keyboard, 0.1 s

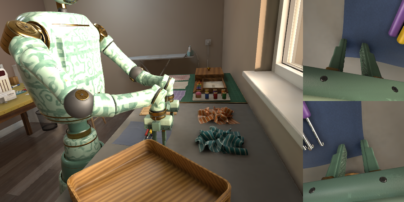R 0 441 729, 0 100 0, 96 0 -28, 26. L 51 441 912, 0 100 1, -96 0 27, 25. Base. Camera 454, -3 33 95, 100 8 0

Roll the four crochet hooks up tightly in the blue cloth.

R> x1
